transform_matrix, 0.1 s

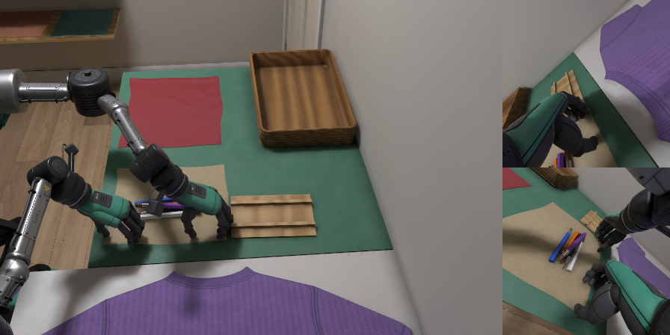R 477 -89 18, 0 0 -100, 100 -2 0, 44, tips 15 17 124, 21 76 125, 4 77 125, -12 77 122, -27 78 109. L 669 -98 15, -1 -1 -100, -100 1 1, 44, tips 15 -18 124, 21 -76 125, 4 -76 125, -12 -77 122, -27 -79 109. Base. Camera 734 -894 937, 3 74 -68, 100 -5 0
right matrix: 0.016 1.000 -0.004 0.477 1.000 -0.015 0.004 -0.089 0.004 -0.004 -1.000 0.018; gripper: 0.044; thumb: 0.015 0.017 0.124; index: 0.021 0.076 0.125; middle: 0.004 0.077 0.125; ring: -0.012 0.077 0.122; little: -0.027 0.078 0.109
left matrix: -0.011 -1.000 -0.011 0.669 -1.000 0.011 -0.011 -0.098 0.011 0.011 -1.000 0.015; gripper: 0.044; thumb: 0.015 -0.018 0.124; index: 0.021 -0.076 0.125; middle: 0.004 -0.076 0.125; ring: -0.012 -0.077 0.122; little: -0.027 -0.079 0.109
base: 0.000 0.000 0.000

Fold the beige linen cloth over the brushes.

right matrix: 0.015 1.000 -0.003 0.477 1.000 -0.015 0.004 -0.089 0.004 -0.003 -1.000 0.014; gripper: 0.045; index: 0.021 0.077 0.125
left matrix: -0.011 -1.000 -0.012 0.668 -1.000 0.011 -0.010 -0.098 0.011 0.012 -1.000 0.012; middle: 0.004 -0.077 0.125
